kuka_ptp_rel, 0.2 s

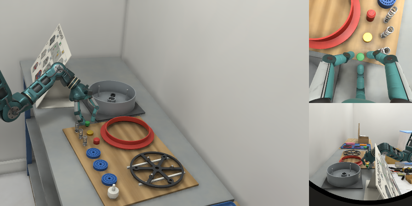R joints -30 13 104 -51 -82 -157, 494 59 36, 15 -47 -87, -95 16 -25, 37, tips 0 -27 152, 23 13 152, -23 13 152. Torso joints 643. Base. Camera 108 -1301 945, 40 78 -49, 91 -39 13

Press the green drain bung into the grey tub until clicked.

PTP_REL {A1 0.00, A2 1.29, A3 2.96, A4 0.35, A5 -2.72, A6 -3.29}
GRIP(37.1)
